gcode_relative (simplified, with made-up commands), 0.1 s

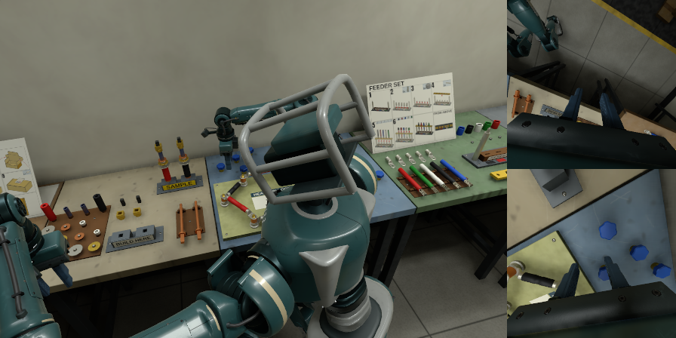R 545 -246 77, 0 0 -100, 62 -79 0, 47. L 371 449 267, 0 -1 -100, 43 90 -1, 33. Base. Camera -190 444 822, 52 -59 -62, -78 -62 -6

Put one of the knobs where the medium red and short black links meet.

T1 G91 G1 X13.5 Y-1.6 Z-3.5 A0.0 B0.0 C0.3 S46.8
